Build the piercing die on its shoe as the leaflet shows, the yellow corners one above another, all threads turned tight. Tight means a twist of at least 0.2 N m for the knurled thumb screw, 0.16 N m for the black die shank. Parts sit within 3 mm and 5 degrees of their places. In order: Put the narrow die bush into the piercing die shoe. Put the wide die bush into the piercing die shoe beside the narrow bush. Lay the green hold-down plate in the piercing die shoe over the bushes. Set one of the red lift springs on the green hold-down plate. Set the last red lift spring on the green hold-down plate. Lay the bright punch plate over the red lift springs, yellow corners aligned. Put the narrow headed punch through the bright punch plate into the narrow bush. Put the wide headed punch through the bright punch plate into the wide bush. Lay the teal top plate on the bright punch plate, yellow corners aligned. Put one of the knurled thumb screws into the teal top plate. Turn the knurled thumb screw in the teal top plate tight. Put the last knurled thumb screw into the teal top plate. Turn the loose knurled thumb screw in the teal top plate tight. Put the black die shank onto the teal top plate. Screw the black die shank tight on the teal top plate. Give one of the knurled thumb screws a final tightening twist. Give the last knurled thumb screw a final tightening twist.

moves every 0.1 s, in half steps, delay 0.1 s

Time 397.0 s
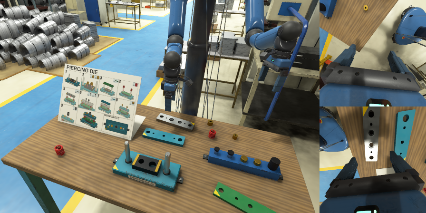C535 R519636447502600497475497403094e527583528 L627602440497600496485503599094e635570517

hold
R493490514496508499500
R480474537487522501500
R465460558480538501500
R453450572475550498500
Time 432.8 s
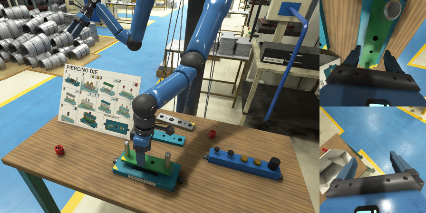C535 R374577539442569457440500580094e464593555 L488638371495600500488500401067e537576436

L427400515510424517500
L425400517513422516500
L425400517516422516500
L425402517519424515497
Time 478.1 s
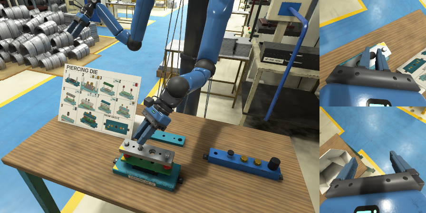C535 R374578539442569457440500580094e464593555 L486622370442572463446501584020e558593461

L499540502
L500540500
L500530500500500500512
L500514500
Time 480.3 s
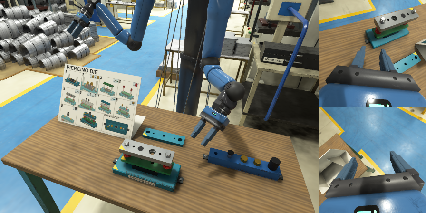C535 R374578539442569457440500580094e464593555 L548631379442567453437500578042e569596485

L621522510498492503500
L614520510496492502503
L595518509
L570514507500496500500
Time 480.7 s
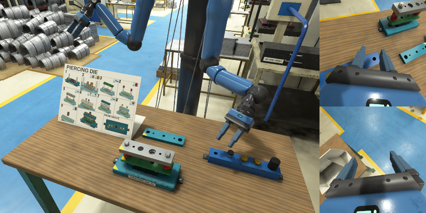C535 R374578539442569457440500580094e464593555 L573635382443564449433500575042e570596482

L537506503
L512502501
hold
L500500500500500500500
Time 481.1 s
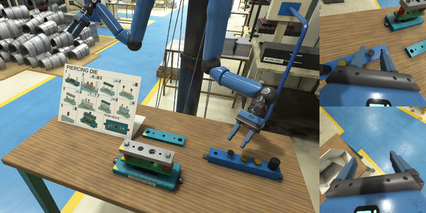C535 R374577539442569457440500580094e464593555 L580637383443564448432500574045e571596481

hold
hold
L490518490500500500497
L479538481
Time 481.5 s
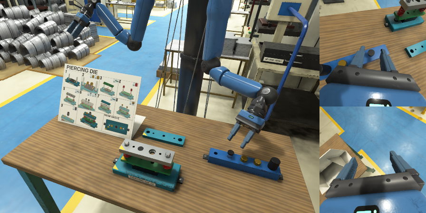C535 R374578539442569457440500580094e464593555 L579638382443564448432500574045e571596480

L481542482
L491536489
L496520495501500498495
L500506500
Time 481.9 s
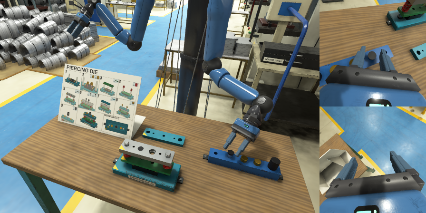C535 R374578539442569457440500580094e464593555 L576646379443564449433500574037e572596478

L501500503
L499500502500500500463
hold
L500500500
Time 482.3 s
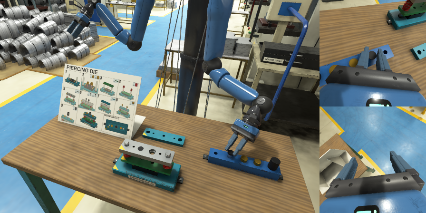C535 R374578540442569457440500580094e464593555 L576646379444565449433500574024e572596479

hold
hold
hold
L500472500
L500446500
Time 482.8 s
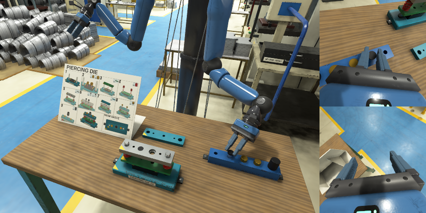C535 R374578539442569457440500580094e464593555 L576644379444565449433500574024e571596479

L494434498
L484430499
L460432495
L435438489
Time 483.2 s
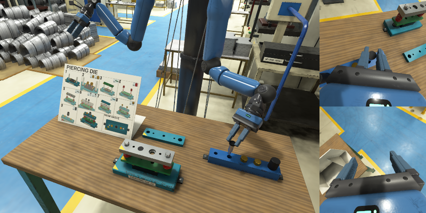C535 R374577539442569457440500580094e464593555 L572629378444565449433500574024e571596481

L413442486499500502500
L402446484
L395452484
L390460483
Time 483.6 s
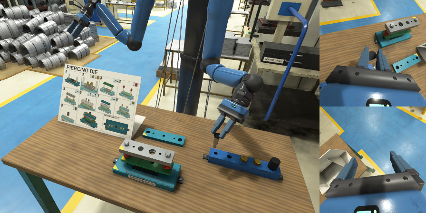C535 R374578539442569457440500580094e464593555 L551617375444565449432500574024e570596482

L387472481
L385480480
L383490480
L383496480
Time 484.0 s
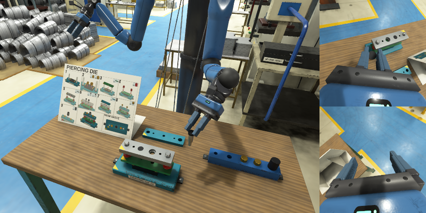C535 R374578539442569457440500580094e464593555 L525613370444565448432500574024e569596477

L384502482
L391506482
L411506485
L437506489
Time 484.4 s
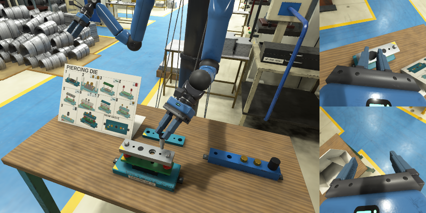C535 R374578539442569457440500580094e464593555 L501614367444564448432500574024e565595469

L470504494
L493500500
hold
hold
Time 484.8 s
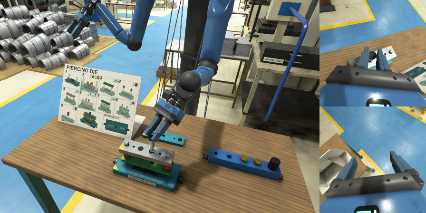C535 R374578539442569457440500580094e464593555 L497614366443564448433500574024e563594467

L501500498
L501504498
L501508498
L502510501
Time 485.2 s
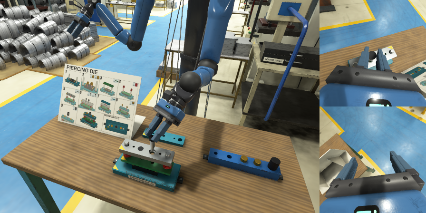C535 R374578539442569457440500580094e464593555 L497615366443564448433500574024e563594467

L502510501
L502510501
L502510501
L502510501
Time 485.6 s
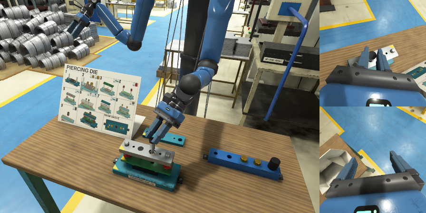C535 R374578539442569457440500580094e464593555 L498618366443564448433500574024e564595468

L500510500
L500510500
L500510500
L502510501
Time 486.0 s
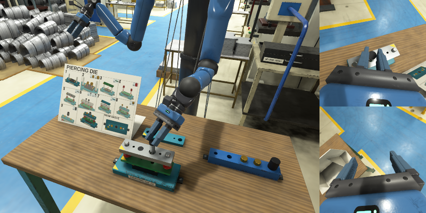C535 R374578539442569457440500580094e464593555 L497620366443564448433500574024e564595468

L502508501
L500504500
hold
hold
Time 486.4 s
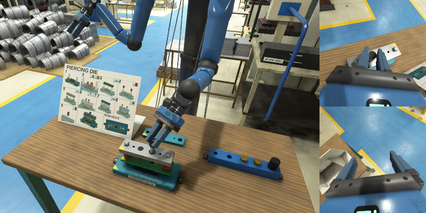C535 R374578539442569457440500580094e464593555 L498622366443564448433500574024e564595468

hold
L502520501
L502542501
L502540501
L500530500498498499512
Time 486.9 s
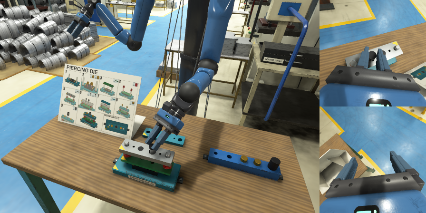C535 R374578540442569457440500580094e464593555 L497628366443564449433500574024e564595469

L500516500
hold
hold
hold
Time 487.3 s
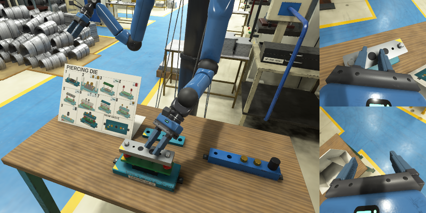C535 R374578539442569457440500580094e464593555 L497631366444564448432500573036e564595469

hold
L516480523502508497505
L532466549503518492521
L538492579506540485500
